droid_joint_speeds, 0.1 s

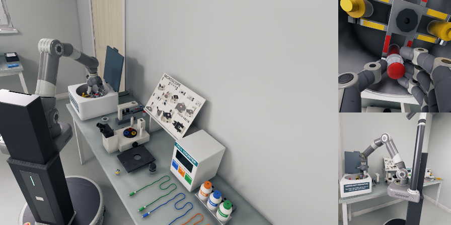R joints -7 24 -14 103 -14 62 9, 587 -65 950, 0 -6 -100, 82 -57 4, 25, tips 0 -24 176, 30 17 177, 0 24 179, -30 18 177. Torso joints 699. Base. Camera -810 -751 1844, 83 4 -56, 13 -98 12

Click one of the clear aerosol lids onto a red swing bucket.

[0.00, 0.00, 0.00, 0.00, 0.00, 0.00, 0.00, 0.93, 0.000, 0.000, 0.000, 0.000, 0.000, 0.000, 0.000, 0.000, 0.000, 0.000, 0.000, 0.000, 0.000, 0.000, 0.000, 0.00]
